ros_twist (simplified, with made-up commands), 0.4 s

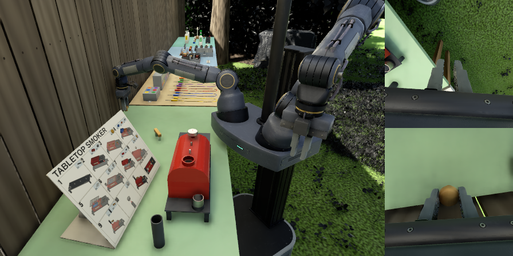R 457 -681 74, 0 0 -100, 63 78 0, 30. L 272 387 298, 0 0 -100, -34 94 0, 16. Base. Camera 791 708 675, -44 -76 -48, -86 51 -1

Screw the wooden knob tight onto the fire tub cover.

right_twist: {linear: {x: -0.033, y: 0.158, z: 0.035}, angular: {x: 0.00, y: 0.00, z: 1.13}}
right_gripper: {position: 0.021}
left_twist: {linear: {x: 0.000, y: 0.000, z: 0.000}, angular: {x: 0.00, y: 0.00, z: 0.00}}
left_gripper: {position: 0.016}
cmd_vel: {linear: {x: 0.000, y: 0.000}, angular: {z: 0.000}}
